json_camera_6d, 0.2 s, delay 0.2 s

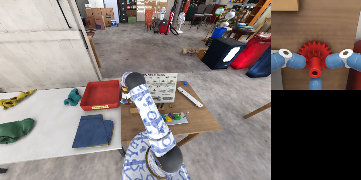R -83 116 914, 0 68 73, -92 -29 28, 32, tips 0 -24 132, 21 12 133, -21 11 132. Base. Camera 779, 0 -68 -73
{"arm": {"position": [-0.083, 0.116, 0.914], "rotation": [-0.403, 0.672, -0.622, -0.915, -0.294, 0.275], "gripper": 0.032, "thumb": [0.000, -0.024, 0.132], "index": [0.021, 0.012, 0.133], "middle": [-0.021, 0.011, 0.132]}, "base": [0.000, 0.000, 0.000]}

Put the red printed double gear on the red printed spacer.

{"arm": {"position": [-0.083, 0.119, 0.917], "rotation": [-0.403, 0.673, -0.621, -0.915, -0.295, 0.274], "gripper": 0.025, "thumb": [0.000, -0.019, 0.133], "index": [0.016, 0.010, 0.133], "middle": [-0.017, 0.009, 0.133]}, "base": [0.000, 0.000, 0.000]}
